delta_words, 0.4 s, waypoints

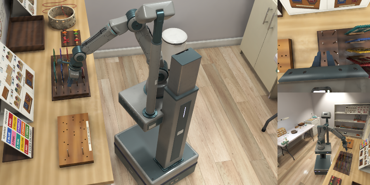R -352 1355 1388, -33 94 -6, -19 0 98, 18. Base. Camera 1458, 3 71 70, 100 -4 0

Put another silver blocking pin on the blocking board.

R right 1 down 28 tipaway 0 B500500500
